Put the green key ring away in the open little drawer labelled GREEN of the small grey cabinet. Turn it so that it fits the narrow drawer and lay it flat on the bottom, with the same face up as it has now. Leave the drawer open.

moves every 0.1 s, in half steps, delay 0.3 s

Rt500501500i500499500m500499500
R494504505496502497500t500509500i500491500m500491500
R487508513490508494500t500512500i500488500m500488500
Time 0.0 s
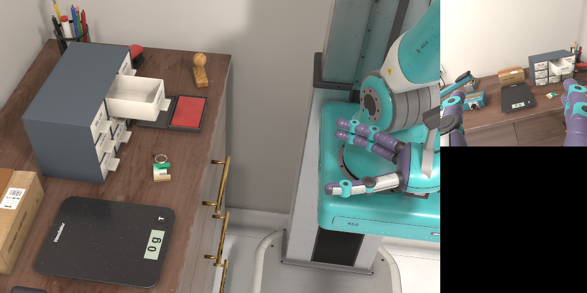C547 R540624363404507526526512596106t500437622i510562623m490562623e582568386

R477514521480516488500t500511500i500489500m500489500
R467518528470524481500t500509499i500490499m500490499
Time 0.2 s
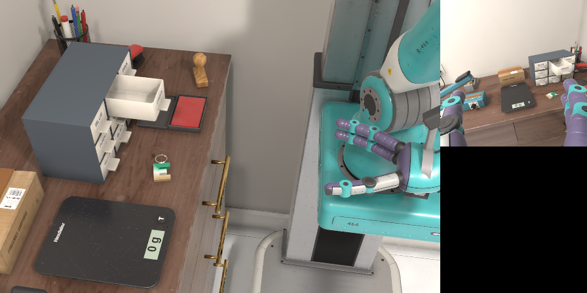C547 R540624364404509527528513595102t500441623i510557624m490557624e581568386

R461522533461530480500t500507499i500490499m500490499
R460522536456536480500t500506500i500489500m500489500
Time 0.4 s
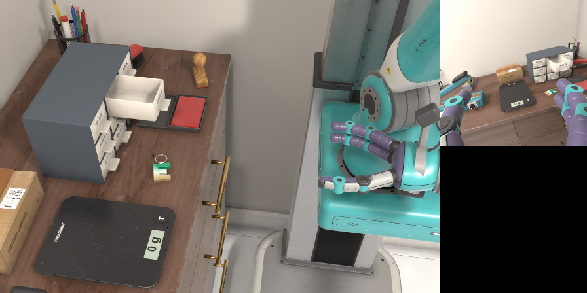C547 R537626366407516532535520592087t500448623i510550624m490550624e580567388

R462522535455540482500t500506500i500488500m500488500
R463520532455542487500t500506500i500488500m500488500
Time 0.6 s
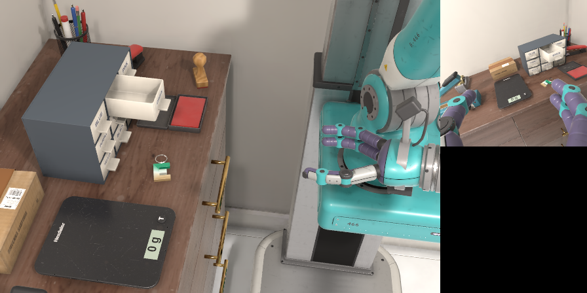C547 R534628369411525538544527586079t500452622i510546623m490546623e577566392

R463520530455544491500t500507500i500488500m500488500
R464520532456546493500t500508500i500488500m500488500
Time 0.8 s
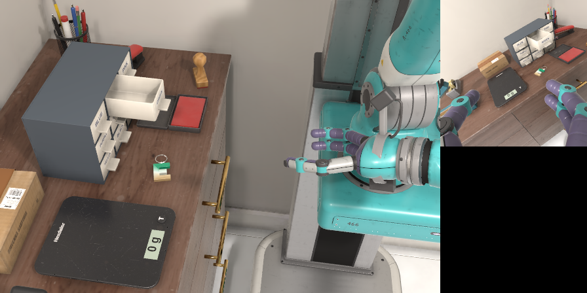C547 R530631373419538545558537573070t500455622i510540623m490540623e574565396

R464520532457546495500t500509500i500495500m500495500
R466518531459546498500t500509500i500495500m500495500
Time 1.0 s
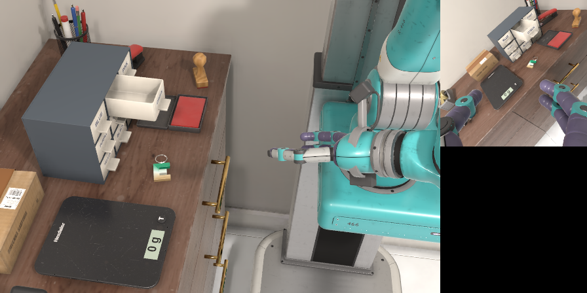C547 R526633376428548551570546555060t500459622i510533623m490533623e572564398

R466518531462548499500t500509500i500497500m500497500
R466520531462548501500t500502500i500496500m500496500
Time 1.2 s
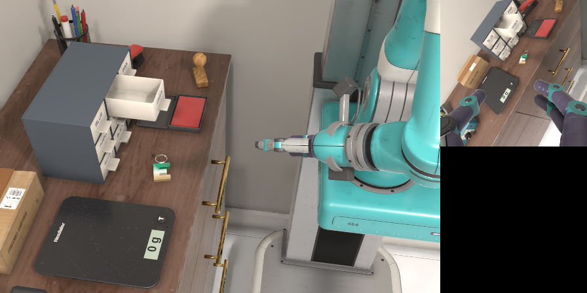C547 R522636380439558554579551535049t500463622i510527623m490527623e571564401

R466522531462550504500t500512498i500489498m500489498
R466520531463550507500t500502500i500498500m500498500
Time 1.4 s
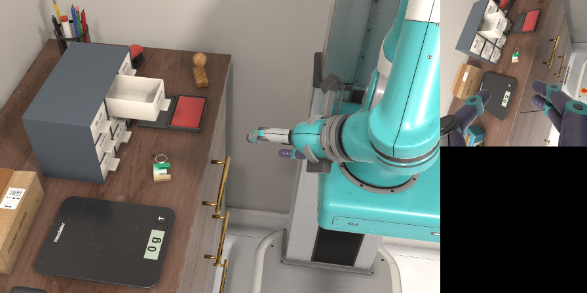C547 R518639384451568555583555507041t500470622i510525623m490525623e570564402

R466522531464550509500t500512497i500493498m500493498
R466524531466550508500t500500501i500505501m500505501
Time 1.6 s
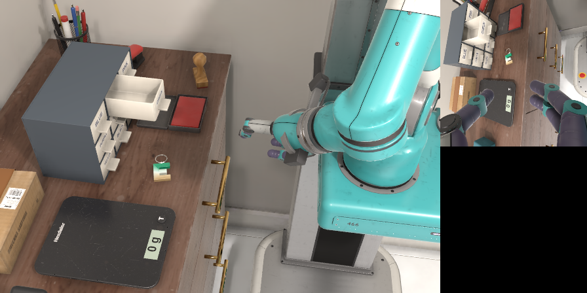C547 R515640387458573554583555489037t500471622i510523623m490523623e570564403

R466524531466552508500
R466524531467552510500i500505501m500505501
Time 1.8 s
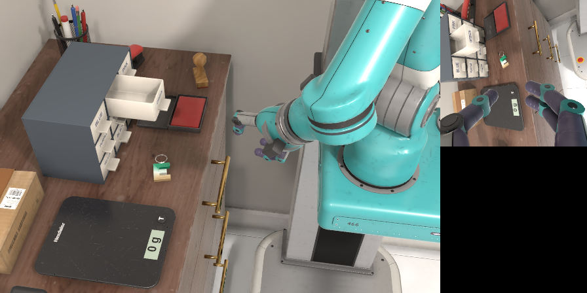C547 R512643390465579551577555467030t500475622i510520623m490520623e569564403

R466526531468552512500
R466528531471552513500
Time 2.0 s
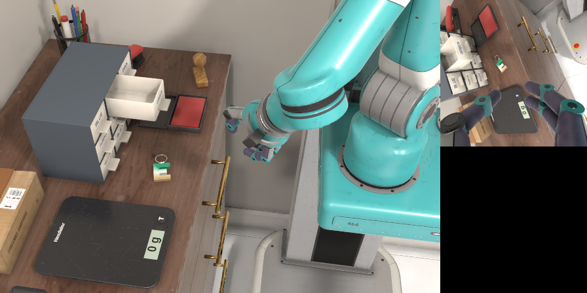C547 R508646393473584546567551446030t500477622i510522623m490522623e567564403

R466528531471554513500
R466530531471554514500
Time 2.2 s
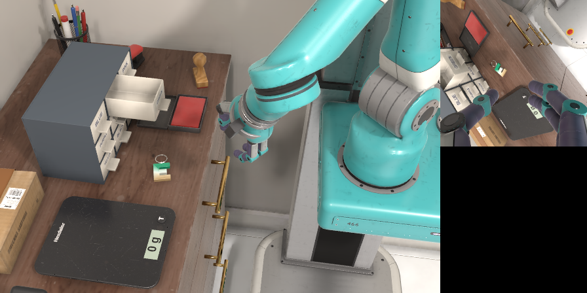C547 R505649396478588541552546428034t500475622i510524623m490524623e565564403

R466532531471554514500
R466534531471554514500
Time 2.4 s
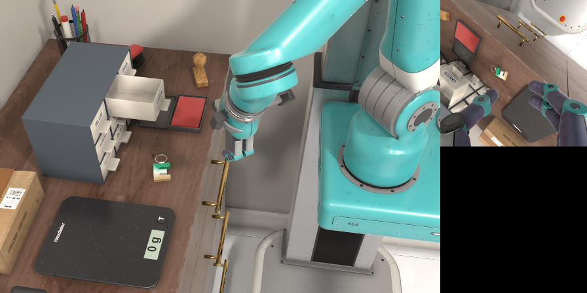C547 R501652399482592535535540415034t500475623i510524623m490524623e562565404

R468536530471554514500
R468538530473554514500
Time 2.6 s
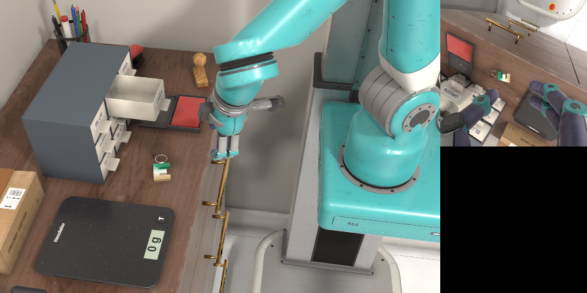C547 R498655403483594529514531406034t500475623i510524623m490524623e559565404

R467540528476556514500
R467542528476556514500
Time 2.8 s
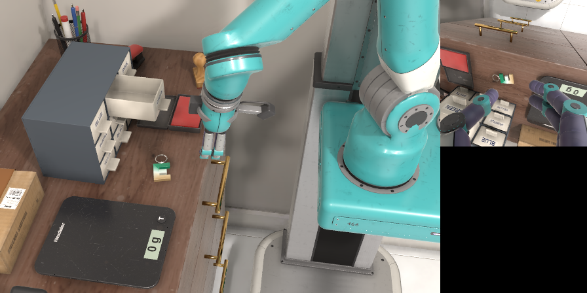C547 R494659406484596522494521403034t500475623i510524623m490524623e555566405

R469544527476556514500
R470544524476556514500
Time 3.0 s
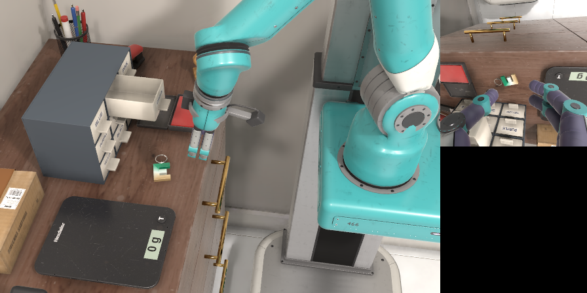C547 R490665409483597516468509406034t500475623i510524623m490524623e551567406

R470546524476556514500
R468548525476556514500
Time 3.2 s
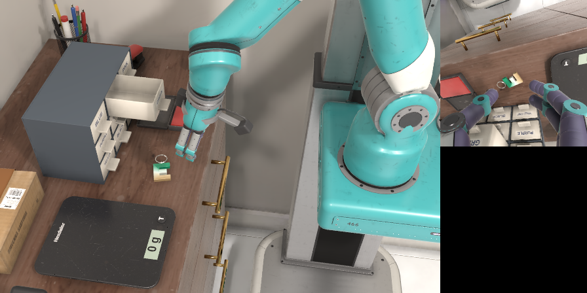C547 R487668412481598512453501412034t500475623i510524623m490524623e546569408

R470546524480554514500
R472544523482552514500
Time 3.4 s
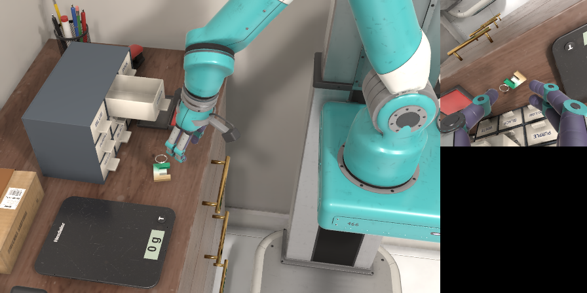C547 R484673414478597507436491424034t500475623i510524623m490524623e542571409

R478536518486542512500
R484526513490528507500
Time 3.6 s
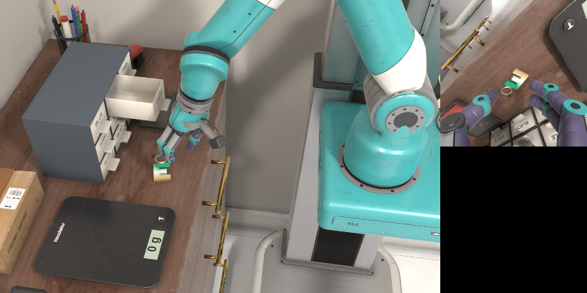C547 R480680417474596504420481444034t500475623i510524623m490524623e537573411

R490514507494516505500
hold
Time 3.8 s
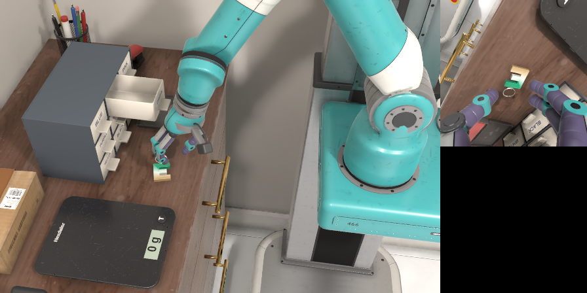C547 R478682419471596503414476454034t500475623i510524623m490524623e533576413

R500502500
hold
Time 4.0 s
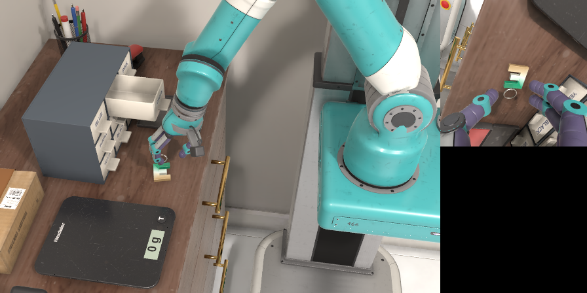C547 R476684420470595503412473461034t500475623i510524623m490524623e532577414

hold
R498502501500500496500
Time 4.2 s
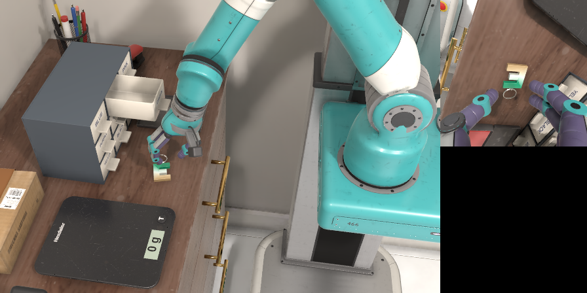C547 R476684420469595503412473461034t500475623i510524623m490524623e532577414

R494506501500500491500
R487516500500500482500
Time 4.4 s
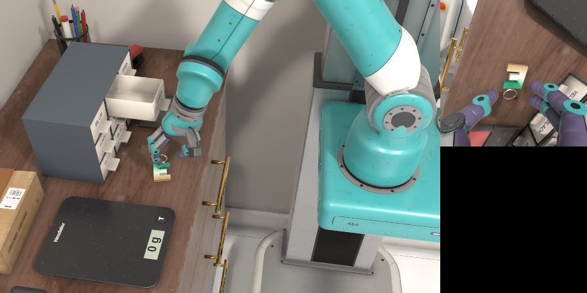C547 R476684420469595503412473461034t500475623i510524623m490524623e531577414

R478526500497500472500
R476532501497500468500
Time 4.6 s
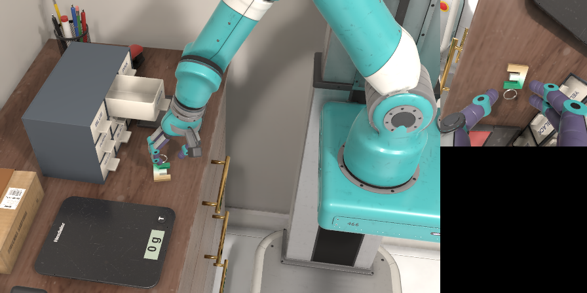C547 R476685420472596503411476461034t500475623i510524623m490524623e530578414

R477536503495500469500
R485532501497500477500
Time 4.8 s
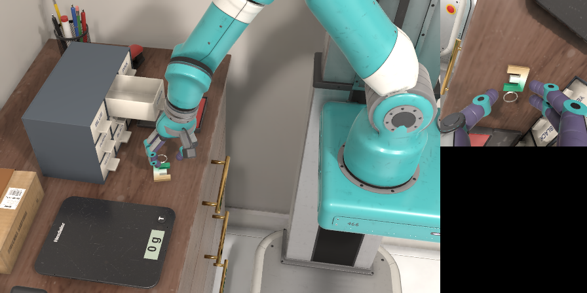C547 R473689420485599502409487462034t500475623i510524623m490524623e526581414

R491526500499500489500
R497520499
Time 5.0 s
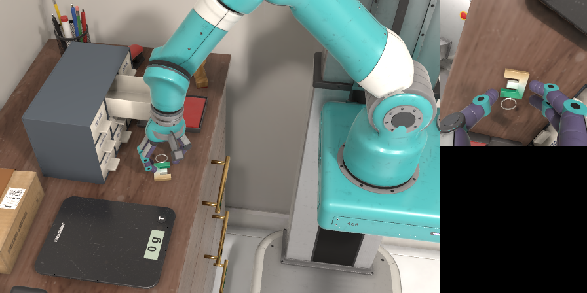C547 R472692420494600501408494462034t500475623i510524623m490524623e520587415

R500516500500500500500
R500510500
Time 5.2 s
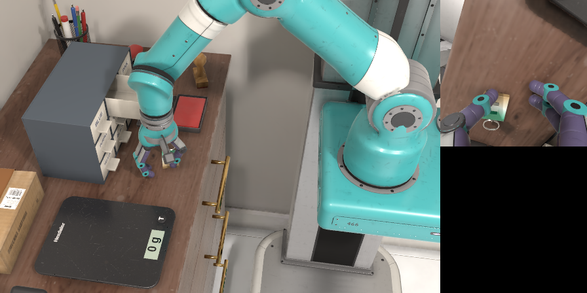C547 R471695420499600500408499462034t500475623i510524623m490524623e517590415

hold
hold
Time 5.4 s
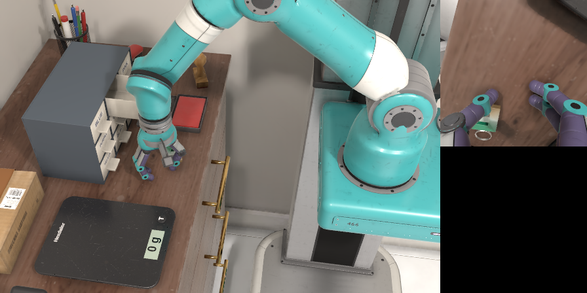C547 R471696420499600500408499462034t500475622i510524623m490524623e516591415

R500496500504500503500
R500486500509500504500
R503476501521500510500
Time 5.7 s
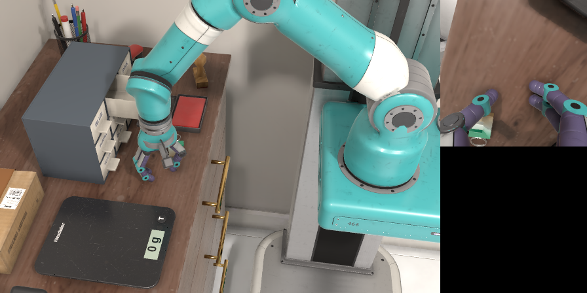C547 R471696420499600500408499462034t500475622i510524623m490524623e516591415

R504474504532500515500
R511480517532500515500
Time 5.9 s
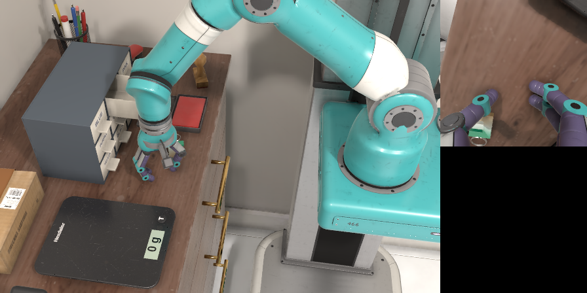C547 R471695420498600503408499462034t500475623i510524623m490524623e517590414

R517486529530498514500
R520492539525498510500
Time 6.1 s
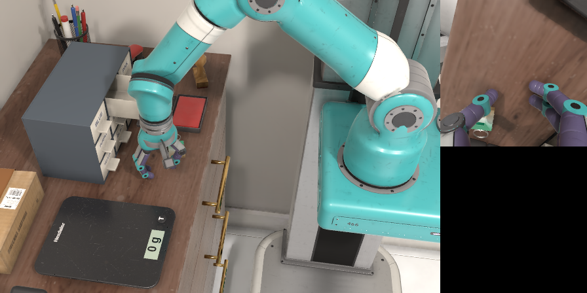C547 R471692421493599514408499462034t500475623i510524623m490524623e519587411

R522496538520500508500
R521498541517500507500
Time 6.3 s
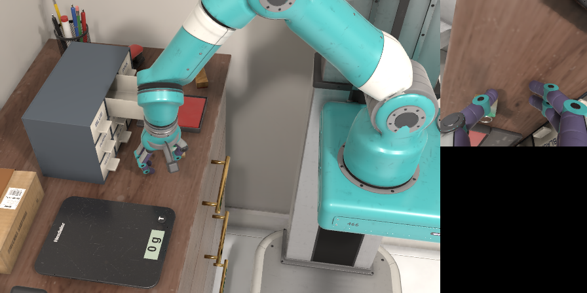C547 R473691424488596525408498461034t500475623i510524623m490524623e521585410

R521502541516500505500
R521506541516500505500
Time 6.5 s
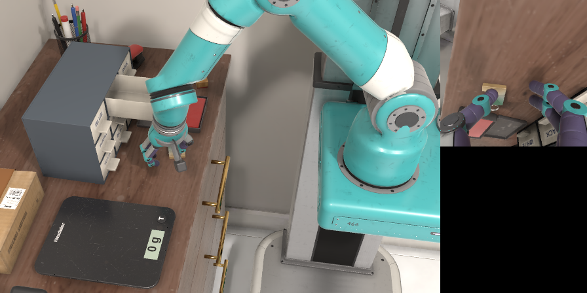C547 R474690428486594530408499460034t500475623i510524623m490524623e522584410

R522508538513498504500
R519512533508498503500
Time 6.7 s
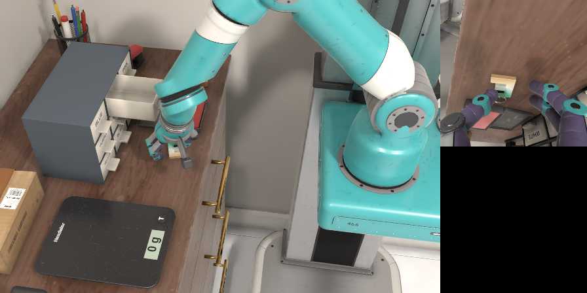C547 R477690433483591537408499460034t500475623i510524623m490524623e523583411

R513516525
R507514510503500501500
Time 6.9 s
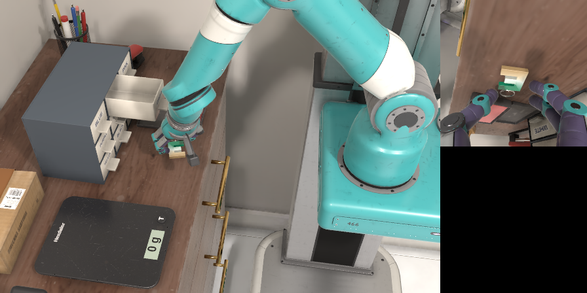C547 R479691437481589541409499459034t500475623i510524623m490524623e523583412

R506510495
R508506476
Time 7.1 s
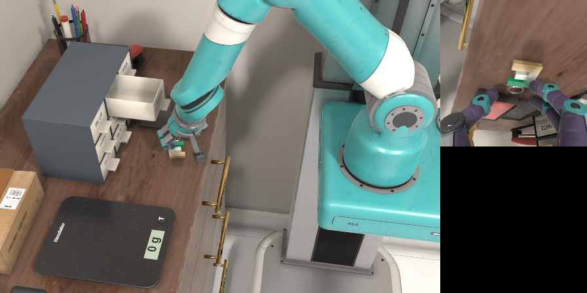C547 R481692440480589542409499459034t500475623i510524623m490524623e522584414

R507506461
R507504452i500502501
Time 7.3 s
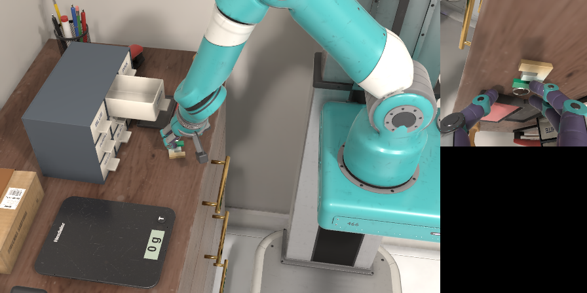C547 R481693440480588543409499459034t500475623i510524623m490524623e522584413

R507504452
R508504458i500504502
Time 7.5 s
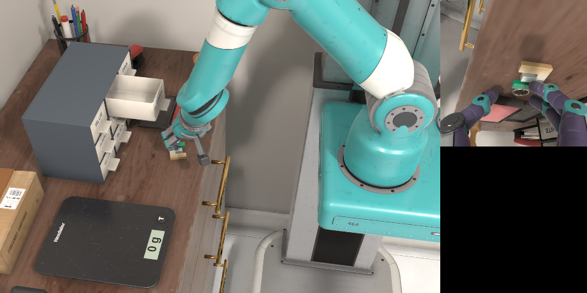C547 R482693438479588543409498459034t500475623i510522622m490524623e522584411

R505504466
R503504479i500504502
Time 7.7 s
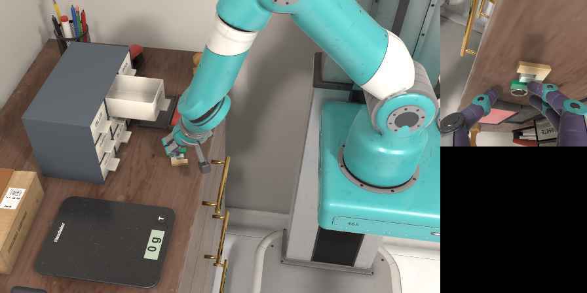C547 R483694432479588543409498459033t500475623i510522622m490524623e522584408

Ri500505502
hold
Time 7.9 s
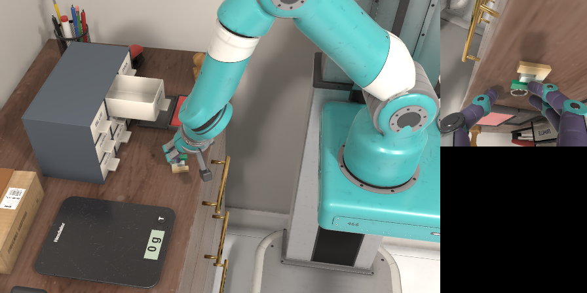C547 R483693428479588543409498459033t500475623i510522622m490524623e523584405

hold
R499494498496500496500i500506502
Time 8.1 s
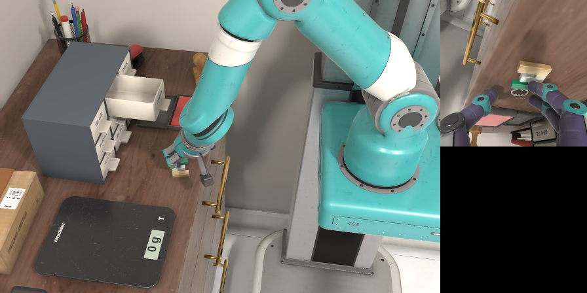C547 R484693427479588543409498459034t500475623i510522623m490524623e523584405

R496486497490500494500
R493484495481500489500i500502500
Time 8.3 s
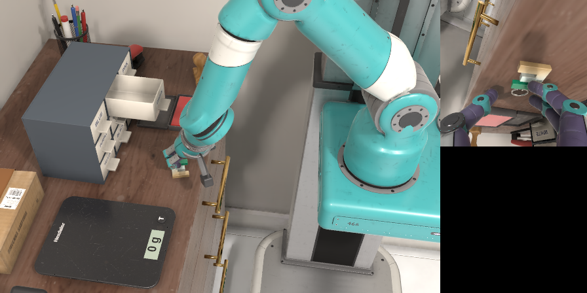C547 R484693427479588543409498459034t500475623i510522623m490524623e523584405

R490490494470502486500i500498499
R487498491462502483500i500497499
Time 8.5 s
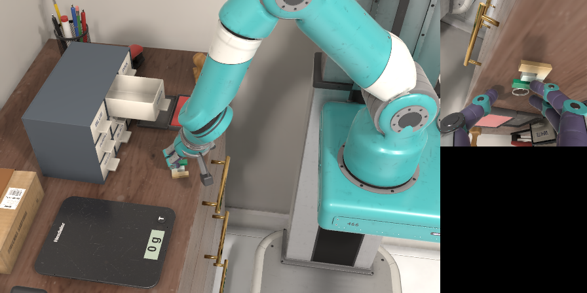C547 R483692426481590540409499459036t500475623i510527624m490524623e524583406

R484506490460500482500
R486512489462498483500
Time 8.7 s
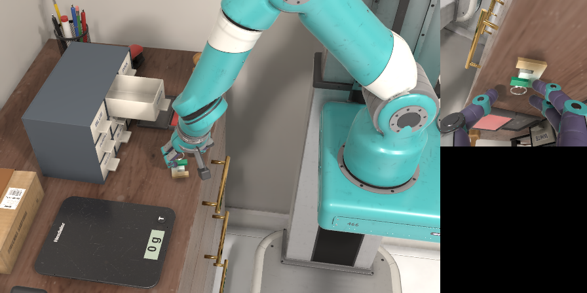C547 R482691425488595528408500461035t500475623i510526624m490524623e525582409

R488516490468498485500
R493520495478500491500
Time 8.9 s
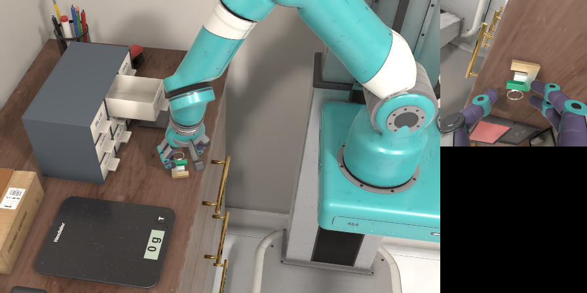C547 R481692424494599514408500461035t500475623i510525624m490524623e524583412

R496520497489500496500
R499518498495500498500
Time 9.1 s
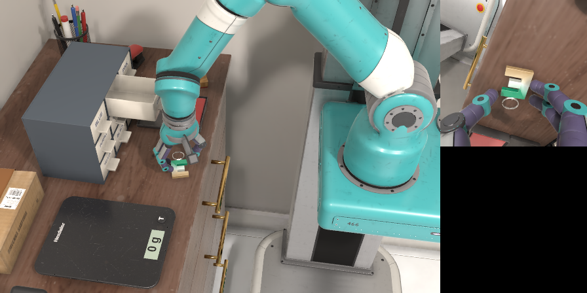C547 R480693423498600505408500460035t500475623i510525624m490524623e522585415

R499514498
hold
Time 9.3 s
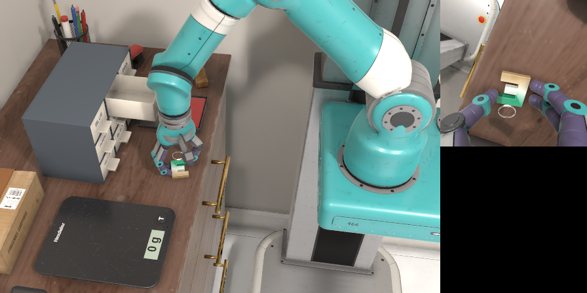C547 R480695423500600501408500460035t500475623i510525624m490524623e520587417

R502510499
hold
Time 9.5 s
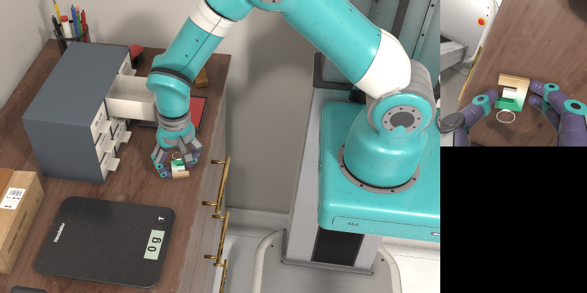C547 R479696423500600499408500460035t500475622i510524623m490524623e519588417

Rm500501500
Rt500504500i500496500m500496500
Rt500505500i500495500
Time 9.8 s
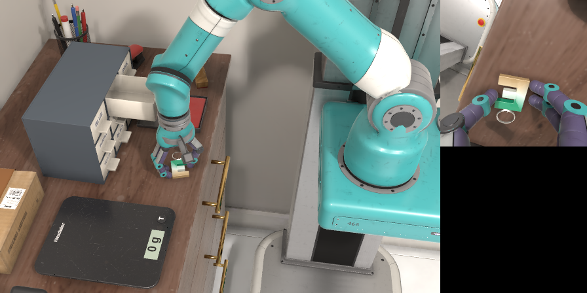C547 R479696423500600499408500460035t500475622i510525623m490524623e519588417

hold
Rt500505500i500495500m500495500
R500510500t500505500i500495500m500496500
Rt500505500i500495500m500495500
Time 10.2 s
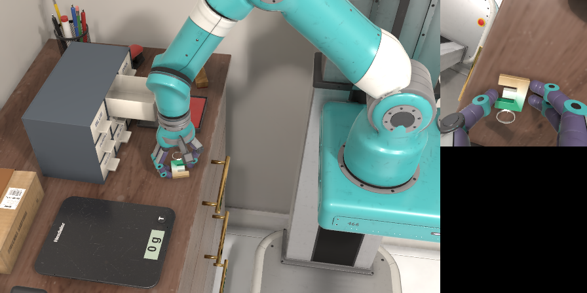C547 R480696423500600499408500460032t500476622i510523623m490521623e519588417

Rt500501500i500495500m500496500
Ri500495500m500496500
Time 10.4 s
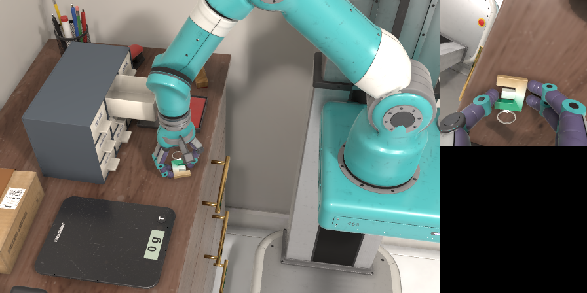C547 R480696423500600499408500460030t500476622i510521623m490520623e519588417

Ri500495500m500496500
Ri500495500m500496500
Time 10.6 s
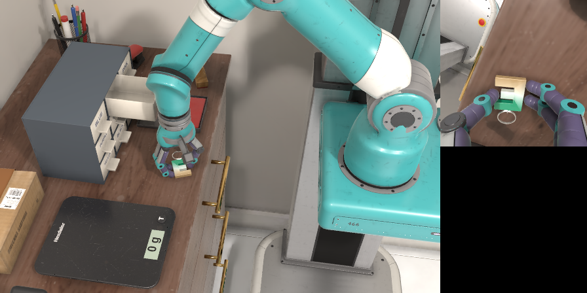C547 R480696423500600500408500461027t500476623i510519623m490517623e519588417

Rt500501500i500495500m500496500
Ri500495500m500495500
